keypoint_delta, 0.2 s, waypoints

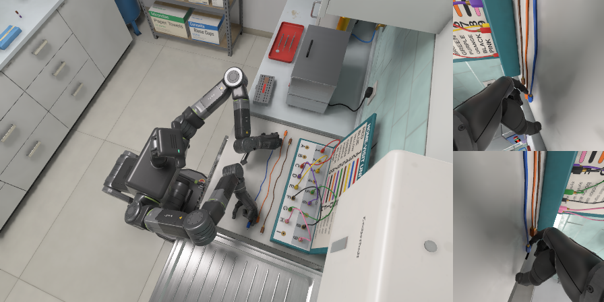R -7 1208 236, -32 57 -76, 93 5 -35, 48, tips 15 4 124, 14 90 125, 7 43 74, -10 40 66, -21 39 60. L 147 1204 641, 26 58 77, -93 -6 36, 48, tips 15 -4 124, 15 -90 125, 6 -44 74, -10 -40 66, -21 -39 59. Base. Camera 1222, -6 90 43, 100 7 0

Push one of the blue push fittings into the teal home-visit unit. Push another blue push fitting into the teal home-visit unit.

R488500504505499498496499501t500500500i500500500m500500500r500499500l500500500 L494504502505501499497501502t501499500i500500500m500500500r500500500l500500500 B500500500
